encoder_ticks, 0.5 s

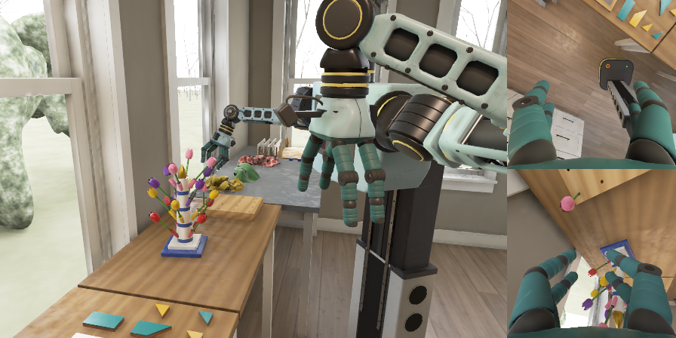R joints 115 125 -110 91 -84 72 16, 293 -637 257, 45 11 -89, -58 79 -19, 40, tips 19 -28 131, 19 28 131, -19 29 131, -19 -29 131. L joints 127 91 -93 133 -67 114 -44, 296 331 447, 0 0 -100, 0 -100 0, 112, tips 19 66 131, 19 -66 131, -19 -66 131, -19 66 131. Torso joints 812. Base. Camera 537 721 604, -29 -92 -26, -96 30 1
3358,3473,796,3079,1096,2870,2231,40,19,-28,131,19,28,131,-19,29,131,-19,-29,131,3489,3087,985,3556,1289,3350,1552,112,19,66,131,19,-66,131,-19,-66,131,-19,66,131,812,0,0,2048

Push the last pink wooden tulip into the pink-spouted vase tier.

3409,3359,640,2829,1176,2777,2355,41,18,-28,131,19,29,131,-19,28,131,-19,-29,131,3489,3086,985,3556,1289,3350,1552,112,19,66,131,19,-66,131,-19,-66,131,-19,66,131,812,0,0,2048
